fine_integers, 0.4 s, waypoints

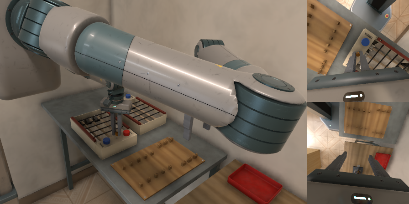R 444 -382 300, 0 0 -100, 100 0 0, 88. L 392 26 88, 0 0 -100, -65 76 0, 15. Base. Camera -103 -767 725, 60 66 -45, 76 -65 5
44387,-38159,30024,22228,22191,-11,8810,39216,2590,8823,-10831,29481,76,1482,0,0,0

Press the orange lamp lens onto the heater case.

44389,-38166,30022,22229,22190,-5,8810,39170,2707,7567,-10832,29482,81,0,-3,6,-3
